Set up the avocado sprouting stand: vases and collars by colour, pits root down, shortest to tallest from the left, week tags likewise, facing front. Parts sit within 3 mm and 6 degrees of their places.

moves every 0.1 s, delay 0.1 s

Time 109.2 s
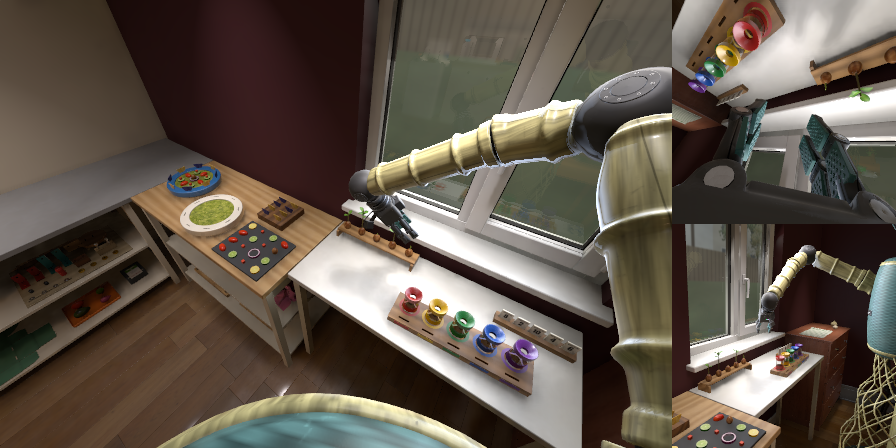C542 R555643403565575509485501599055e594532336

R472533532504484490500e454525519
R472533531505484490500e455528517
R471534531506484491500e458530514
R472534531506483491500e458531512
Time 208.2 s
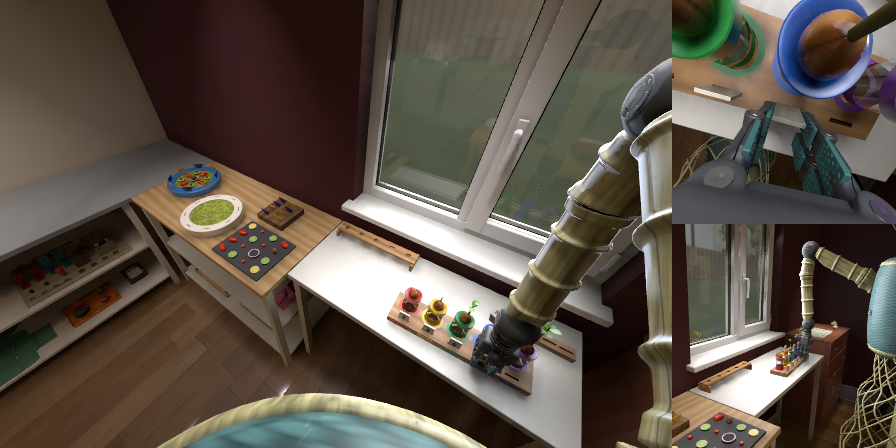C542 R608701323504600504584499446035e607524327

R501505500
R500505501501500500500
R500506501
R500505501
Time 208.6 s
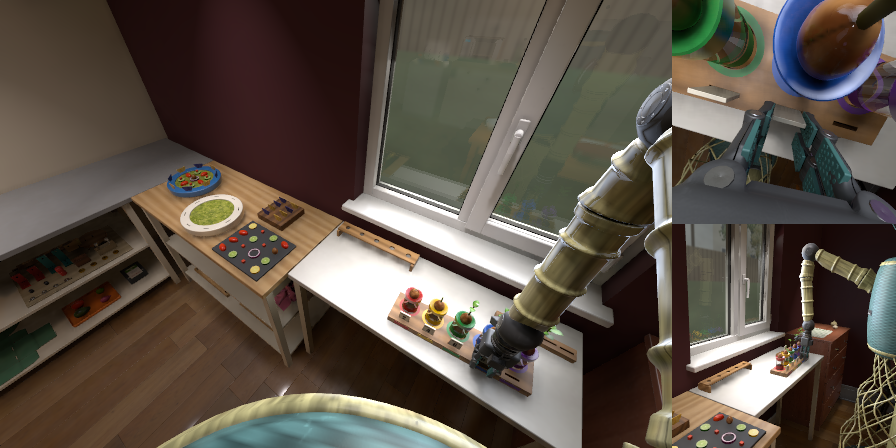C542 R609703323504600505584500446035e610526327

R500503500
R500500500
hold
hold
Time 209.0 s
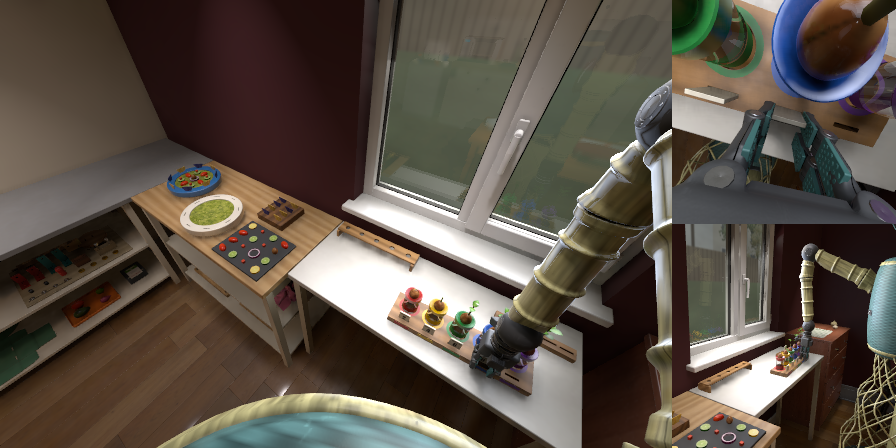C542 R609704323504600505584500446035e610527327

hold
hold
hold
R500500500500500500512
hold
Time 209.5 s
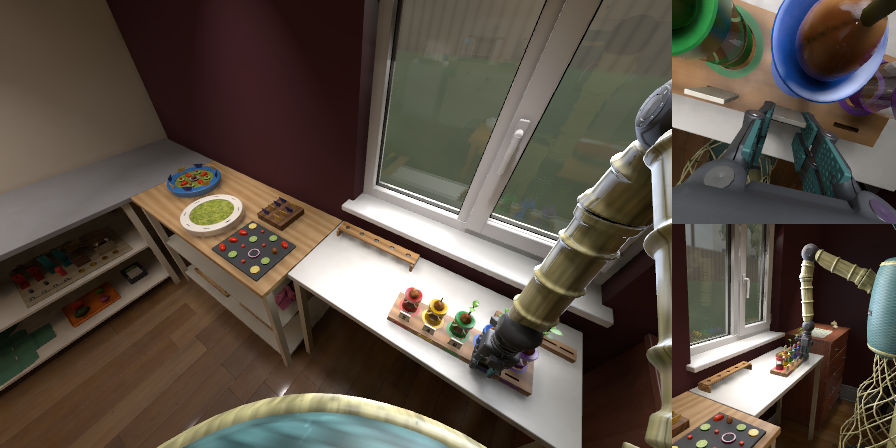C542 R609704323504600505584500446035e610527327

hold
hold
R499495499
R499486499
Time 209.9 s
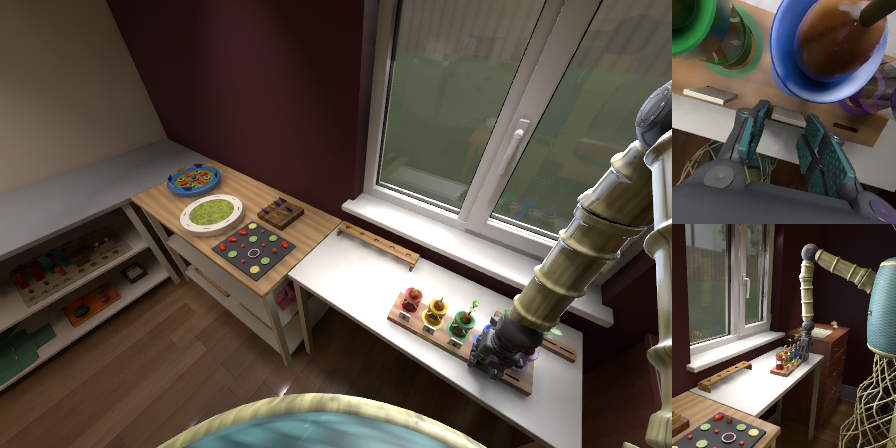C542 R609704323504600505584500446047e610527327

R500479498
R501476495
R507478488
R517483479
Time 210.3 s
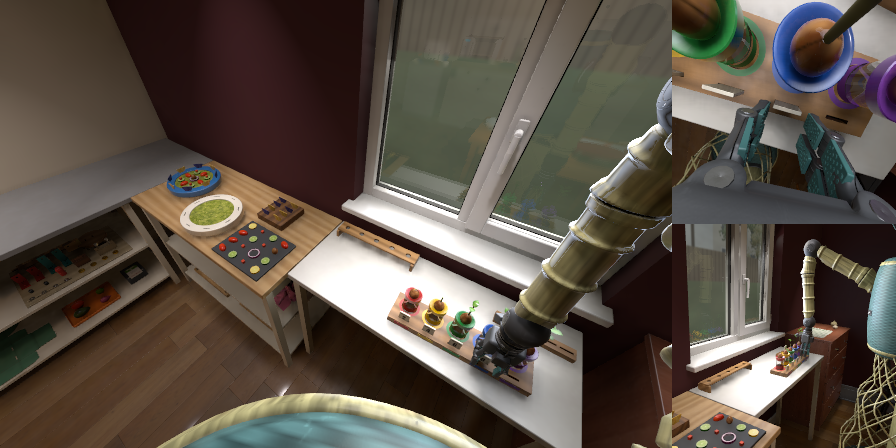C542 R609696322504600506584500446047e609519323

R526489471
R535493467501501500500
R541496469
R545497474501501499500
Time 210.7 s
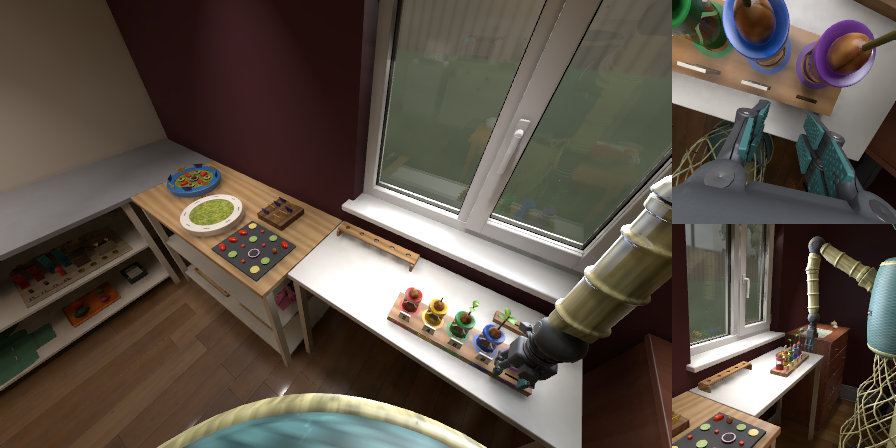C542 R619690310504600506584500445047e621513312

R548498483501501498509
R550498495501502498500
R549498508501502498500
R547498520501502498500
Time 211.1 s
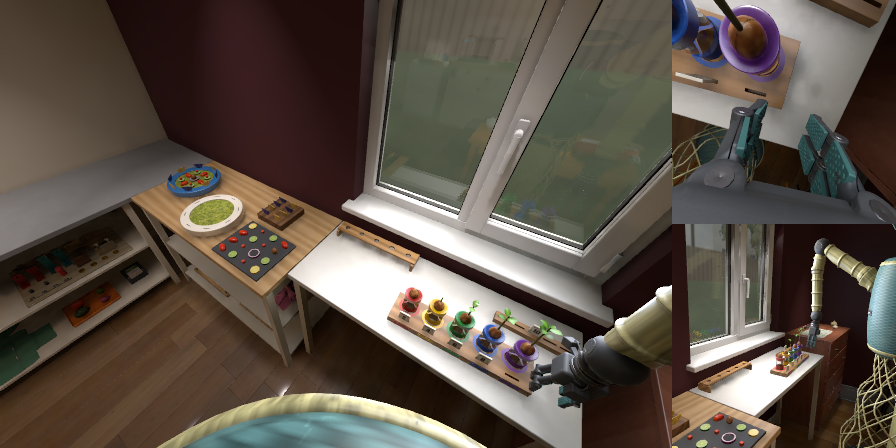C542 R640690303505600508583500444056e637512297

R539498531501502499500
R530498540501502499500
R521499546502501498500
R512500550
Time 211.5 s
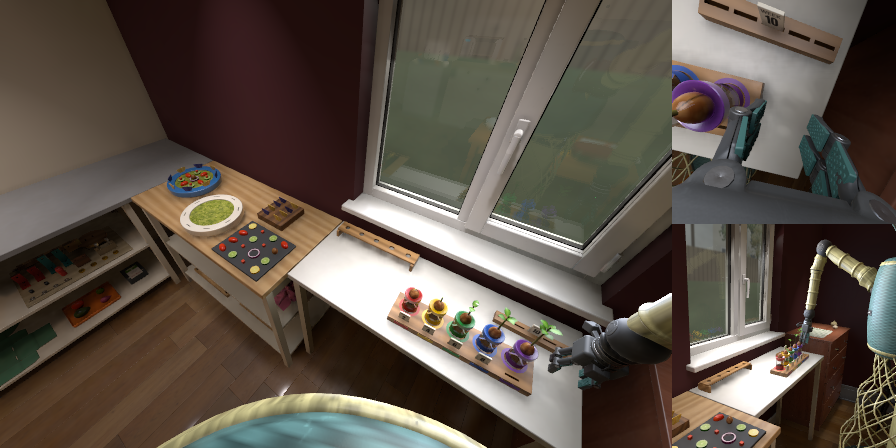C542 R658689315506599510581501441056e640513294

R505503551501501499500
R501507548
R499510539
R498513525501500499500
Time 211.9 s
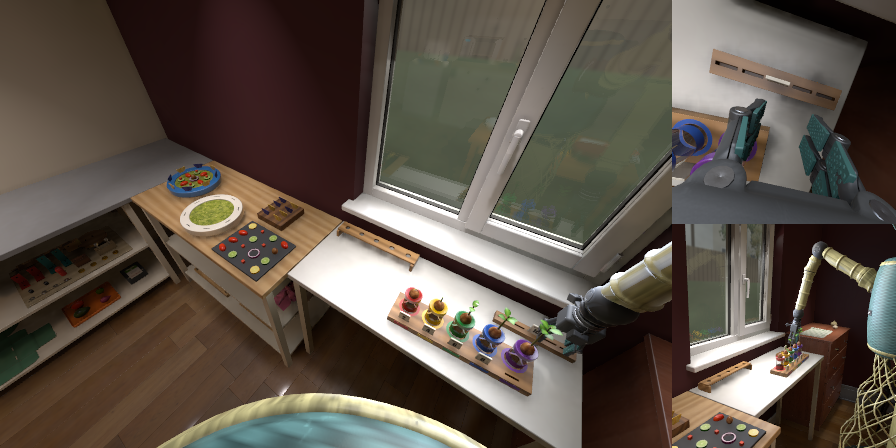C542 R662691339508599510580500441056e634520306

R499511512
hold
hold
R499499499
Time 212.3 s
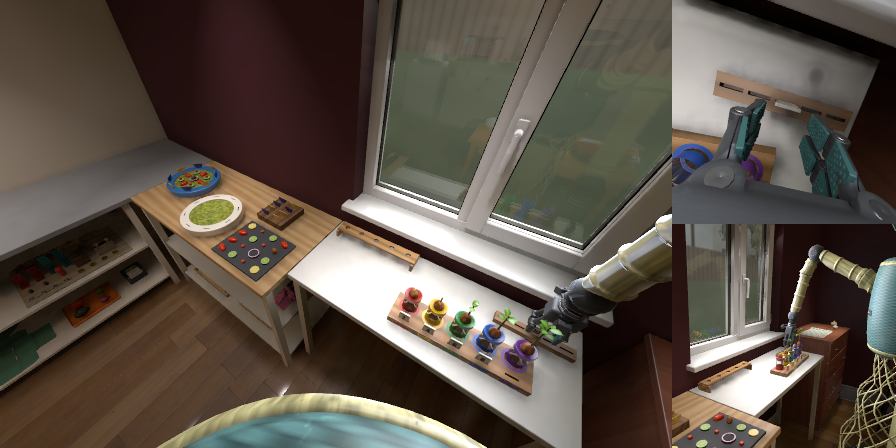C542 R661695344508599511580500440056e633523309

hold
R500504501
R501511502500501500500
R501517502
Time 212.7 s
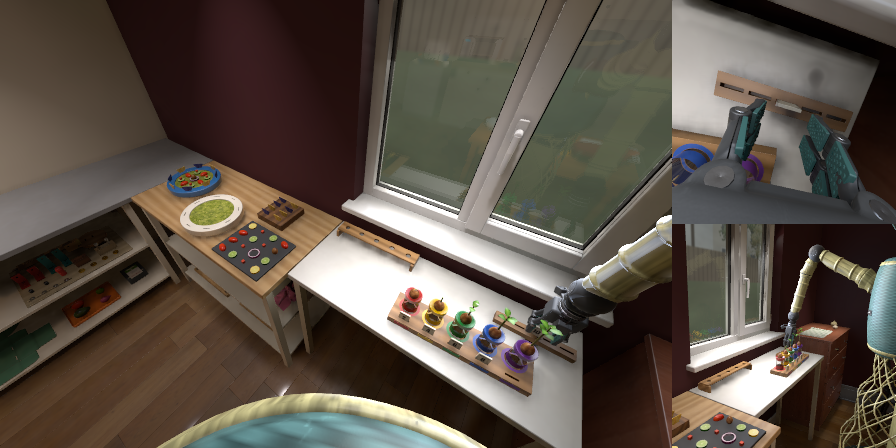C542 R661695344509599511580500441056e634524309

R501519501
R501516502
R500510501
R499504500
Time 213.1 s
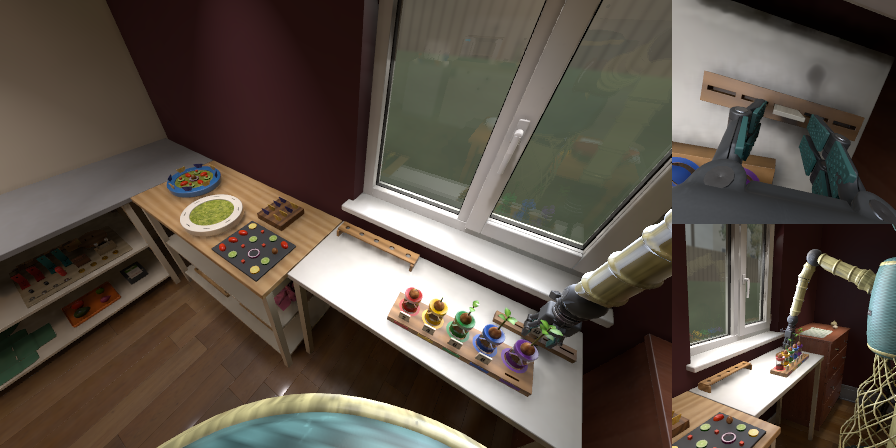C542 R662704345508599511580500440056e635532311

R499501500
hold
R500500500500500500470
hold
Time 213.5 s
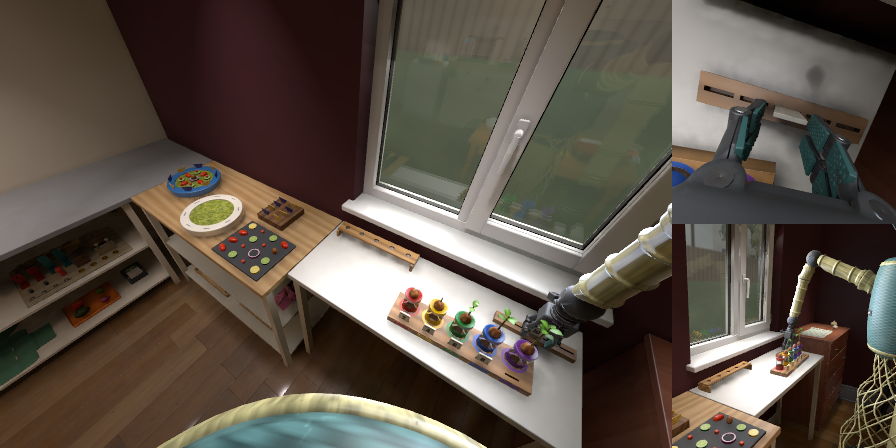C542 R662704345509599511580500440056e636532312

hold
hold
hold
hold
R499492500
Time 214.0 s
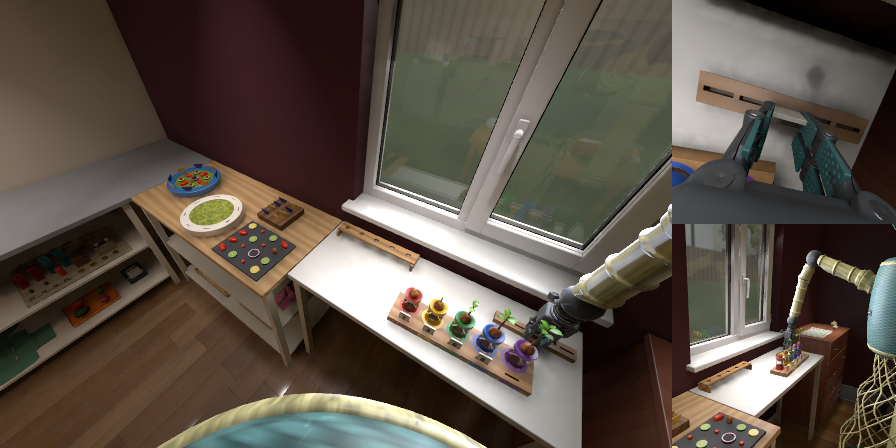C542 R662705345508599511580500440035e636532312

R499485499
R500480496
R501479490501500499500
R503482477501499498500
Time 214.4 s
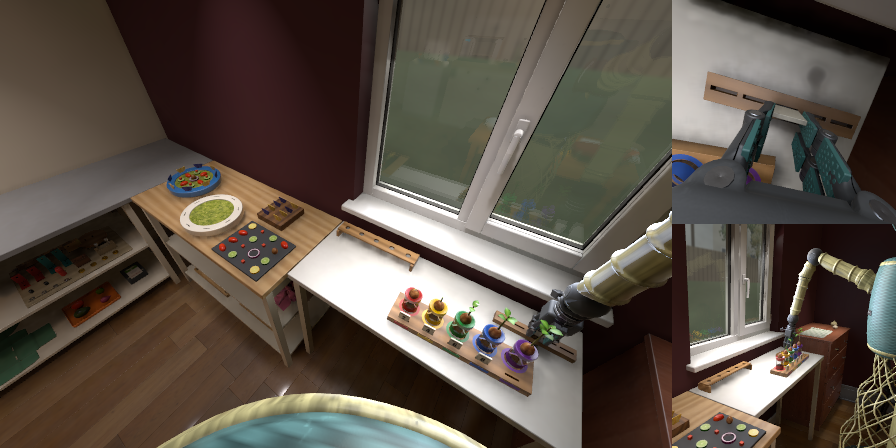C542 R662699344509599511580500440035e635528310

R504486463502498497500
R500492454502498496500
R493497451502499495500
R484500453503498495500
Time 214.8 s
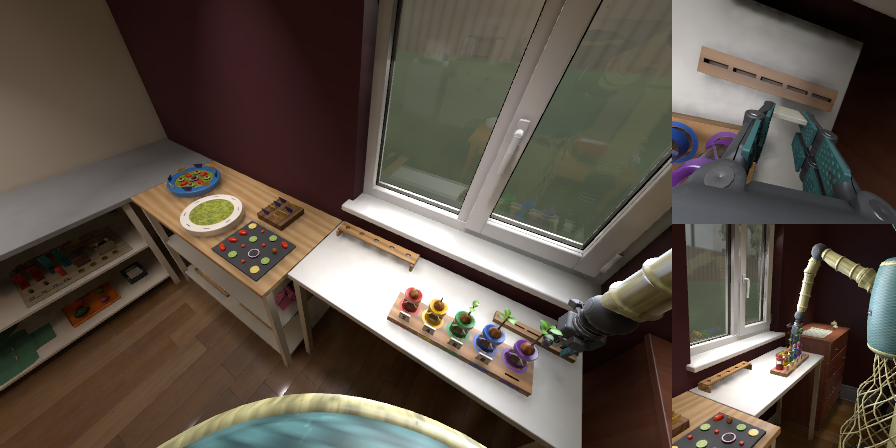C542 R663693330512598515581498442035e638520302

R474501457503498495500
R464502465503498495500
R458502474503498494500
R452501486503498494500
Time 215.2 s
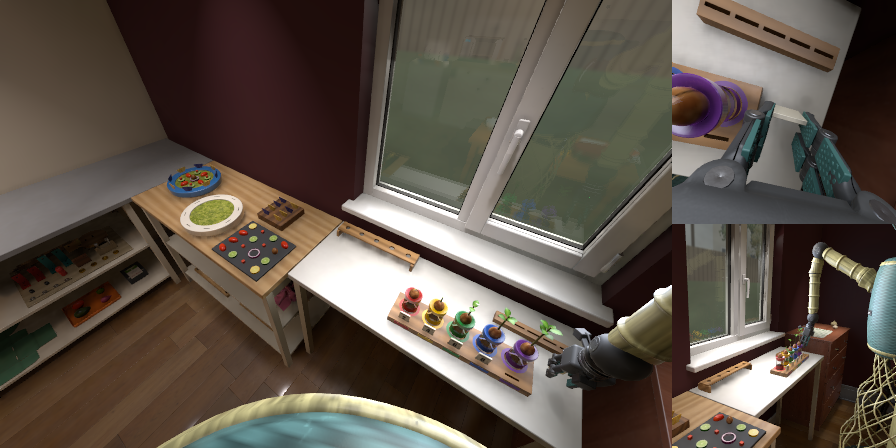C542 R652694312519596520582495444035e637519302

R450500495502498495500
R453502502502499496500
R460506506502499497500
R474511506502499498500
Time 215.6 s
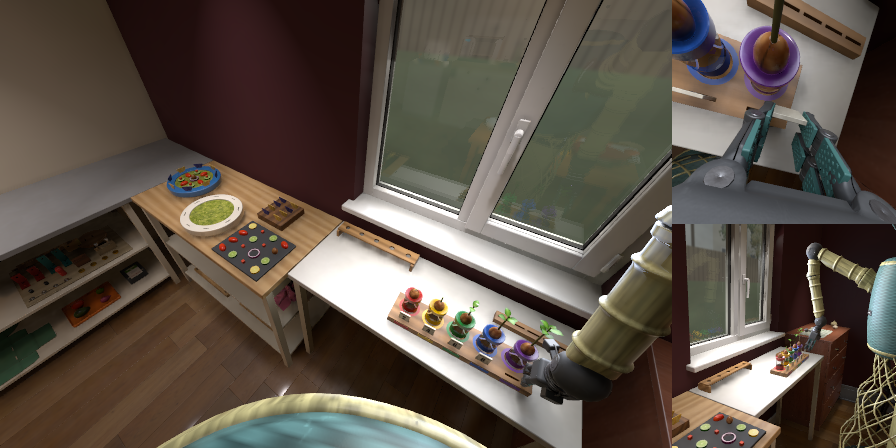C542 R632694308527593524583490445035e622523317

R487514504
R495509502
R499503500
hold
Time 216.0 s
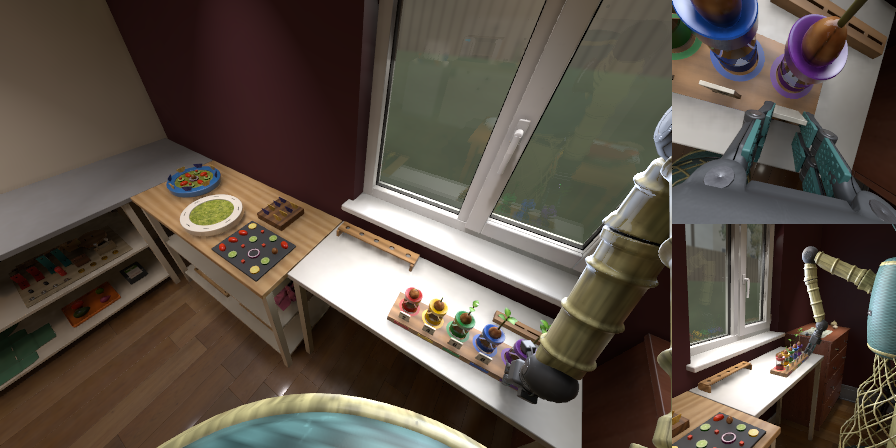C542 R625699310529592526583489446035e617530324

hold
R499501500
R499503500
R499504500
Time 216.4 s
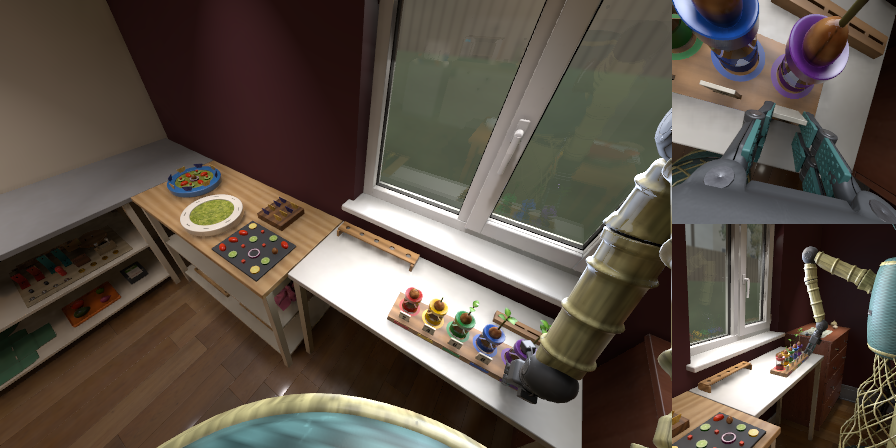C542 R625699310528592526583490446035e617530324

R499503499
R498501498
R498501497
R498500498499500500500
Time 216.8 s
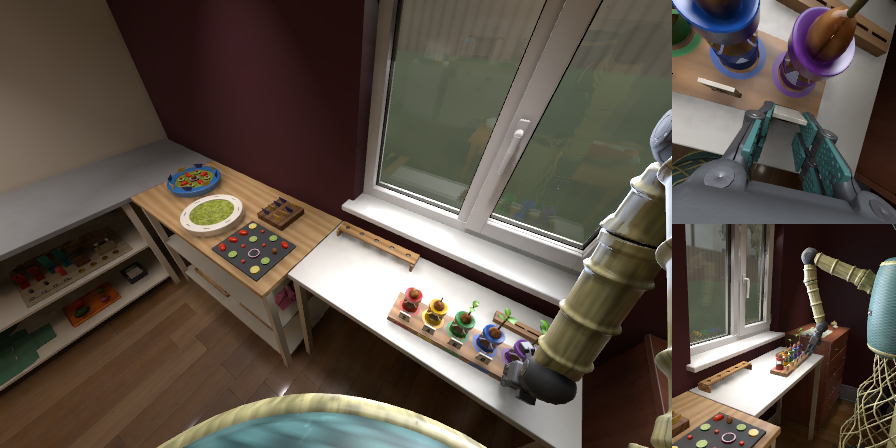C542 R624700310529592526583490446035e617532325

R498499500494500503500
R499499502491500505500
R500498504491501506500
R501499505492501505500
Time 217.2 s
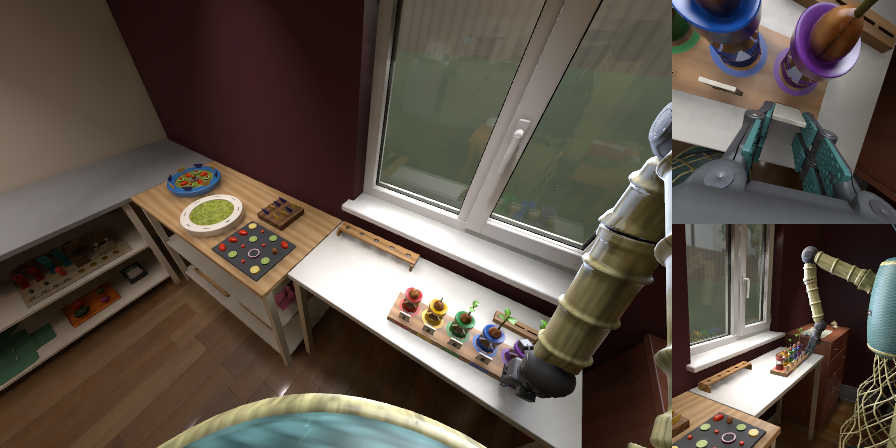C542 R624700310525595520584489446035e615529325

R501499505493501506500
R502500504496500507500
R503502503499500508500
R503504502501500508500
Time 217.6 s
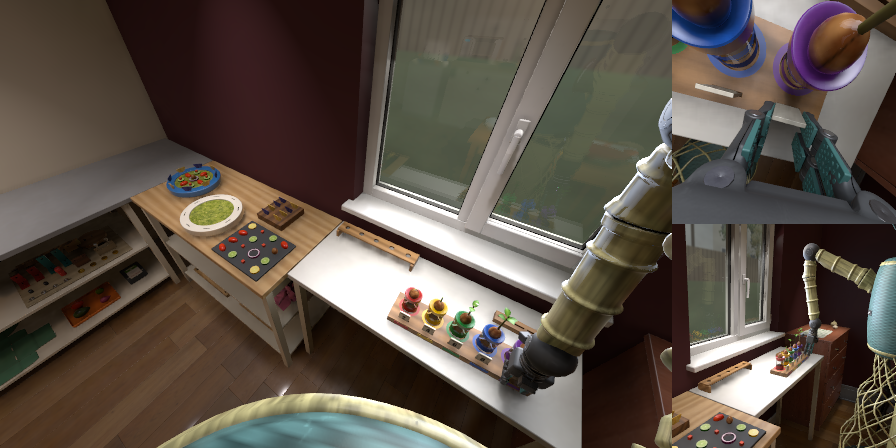C542 R625700311517598509584491446035e616525322

R502505501502500505500
R501505500502500503500
R501505501
R500505501
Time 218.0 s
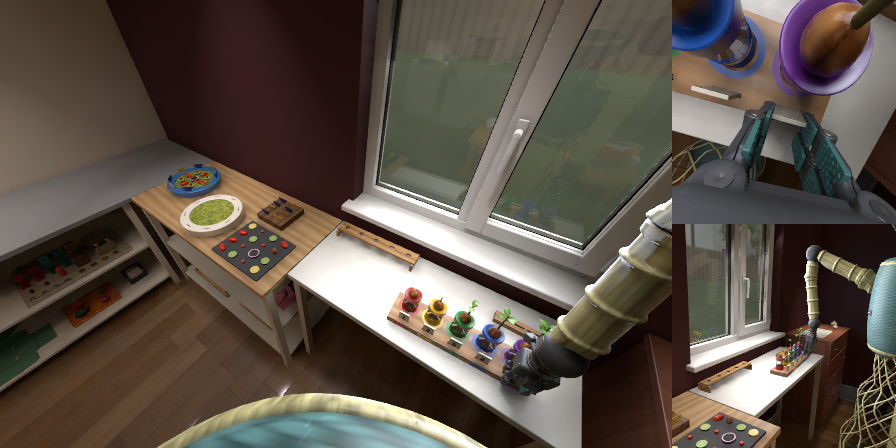C542 R626702311508599511584499446035e629526314

R500506501501500500500
R500506501
hold
R500500500
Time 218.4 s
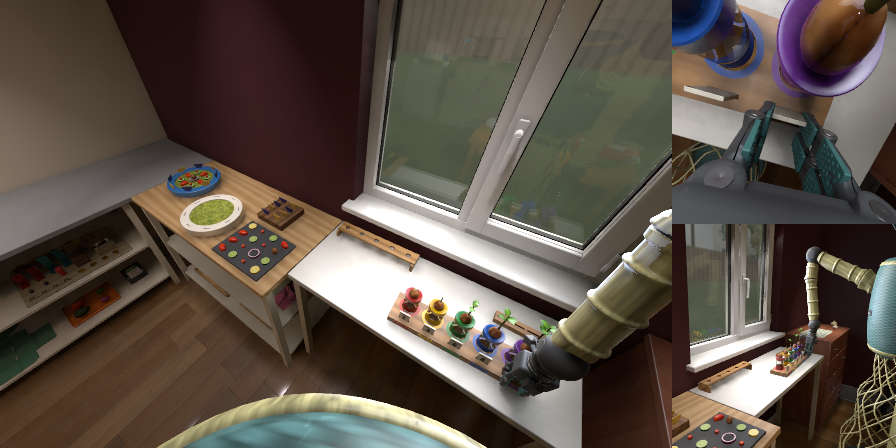C542 R626704311508599511584500446035e630528314

hold
hold
hold
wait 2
R500500500500500500512
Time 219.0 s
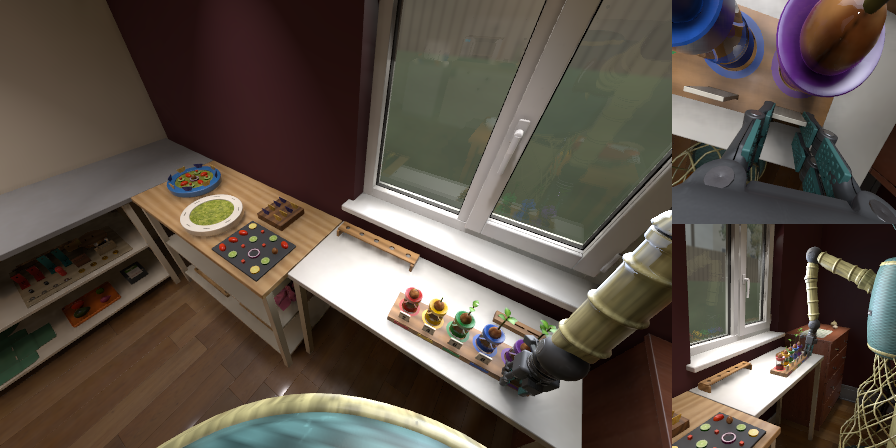C542 R626704311507599512584500446035e630528314

hold
hold
R499499500
R499498500
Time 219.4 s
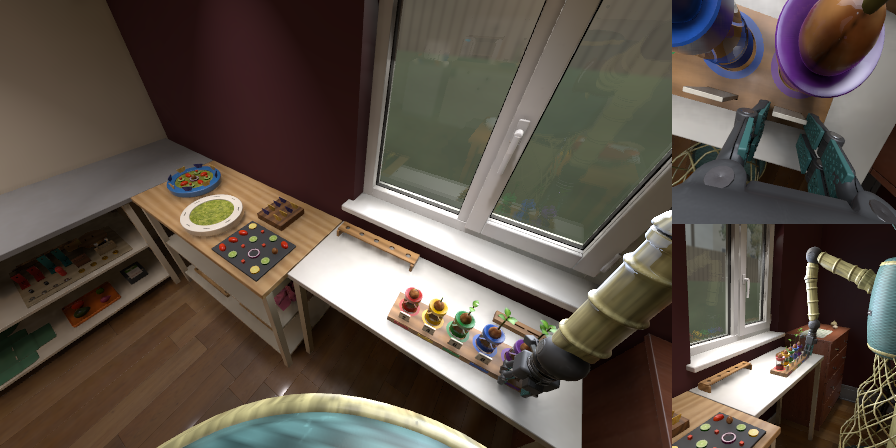C542 R626704311507599511584500446047e630528314

R499492499
R498485498
R498477497
R498472494
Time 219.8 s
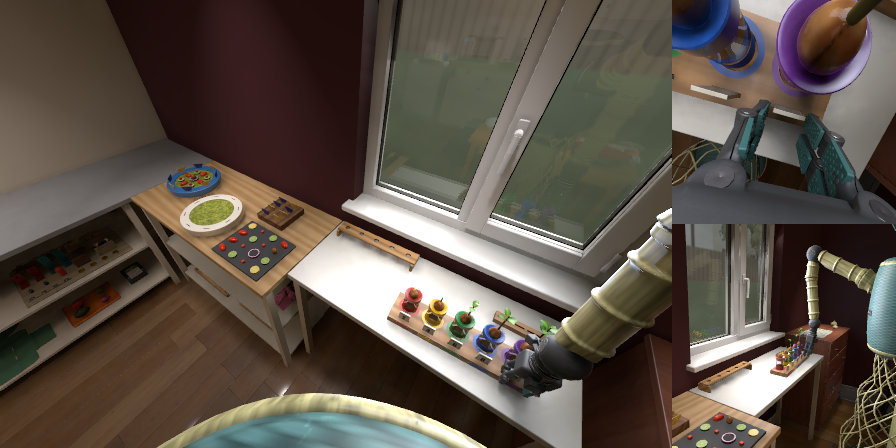C542 R626700311507599512584500446047e628521312

R501475488
R504480481
R508482474
R510483471
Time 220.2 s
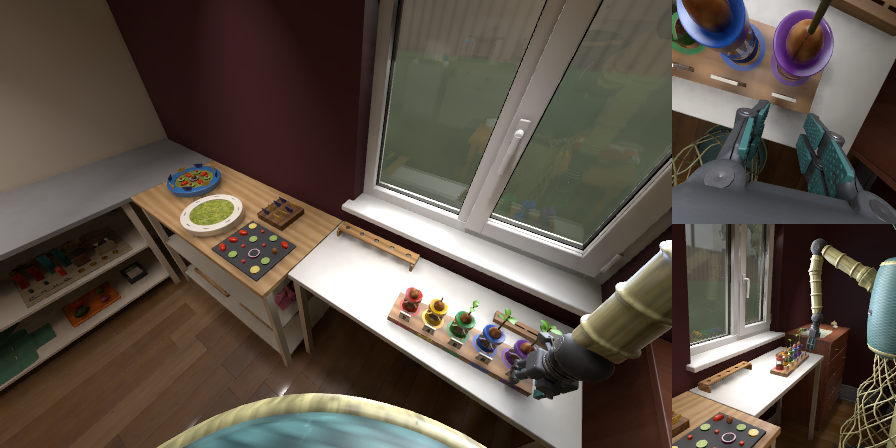C542 R627690306508599512584500446047e629514306

R509487475
R505491483
R502496492
R501499498
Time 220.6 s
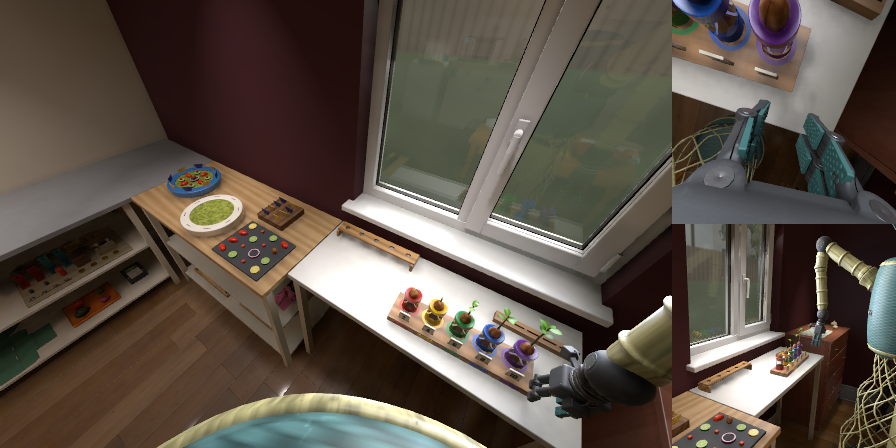C542 R630684295507599512584500446047e634508296

R500500500
hold
hold
hold
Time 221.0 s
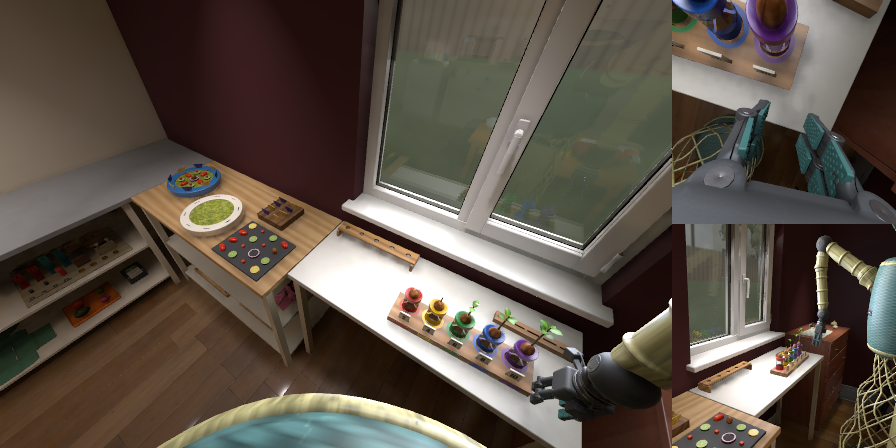C542 R630684295507599512584500446047e634508296

hold
hold
hold
hold
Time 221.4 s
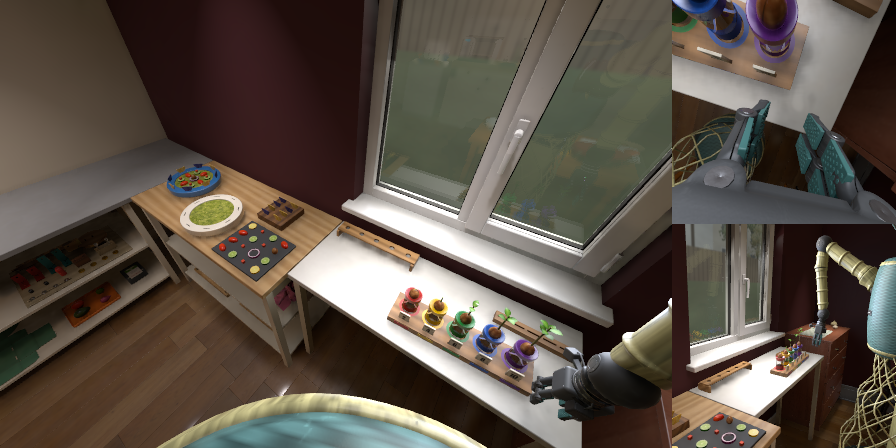C542 R630684295507599512584500446047e634508296

hold
hold
hold
hold
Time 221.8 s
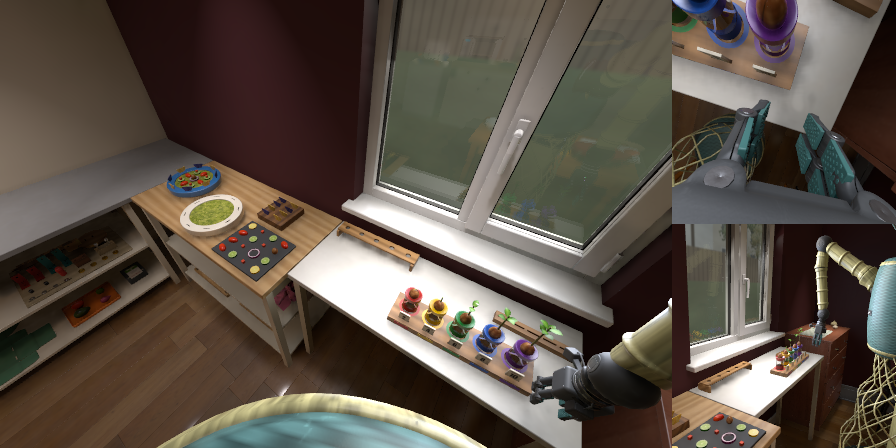C542 R630684295507599512584500446047e634508296

done
